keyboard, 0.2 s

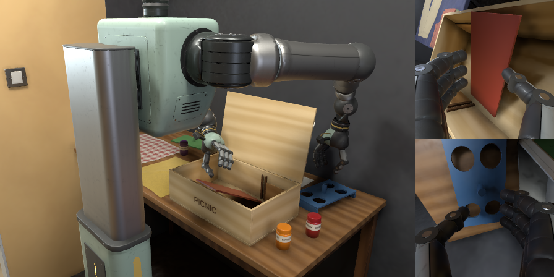R 444 499 1160, -10 99 9, -55 -13 83, 43, tips 0 -32 145, 23 30 147, 0 30 147, -23 30 147. L 36 498 1132, 19 57 -80, -67 67 33, 50, tips 0 34 145, 23 -33 147, 0 -33 147, -23 -33 147. Base. Camera 1437, 0 32 95, 100 0 0

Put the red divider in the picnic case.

L> d1 f1 s1 q1
